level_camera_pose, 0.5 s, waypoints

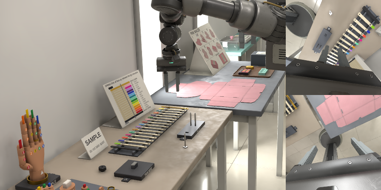R 456 369 2035, 0 100 0, 61 0 79, 110. L 88 464 1686, 0 100 1, -100 0 7, 30. Camera 665, -2 28 96, 100 6 0
R614592759500600500561500579110 L522616672500600501400500507030

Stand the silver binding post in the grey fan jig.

L530638644500600500424500565030
